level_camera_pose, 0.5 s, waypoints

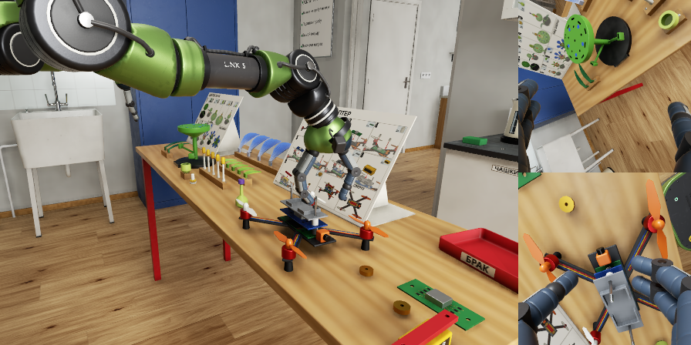R 129 230 647, 1 100 0, -99 1 -16, 54, tips 0 -36 146, 12 35 146, -12 35 147. L -390 83 1200, 21 70 68, -21 72 -66, 126, tips 0 75 145, 12 -74 147, -12 -74 147. Base. Camera 1148, 0 27 96, 100 1 0
R532558412501600500401501484054t500500500i500500500m500500500 L403521550521570568479572434126t500500500i500500500m500500500 B500500500

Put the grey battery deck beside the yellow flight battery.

R527555428500600501410500457054
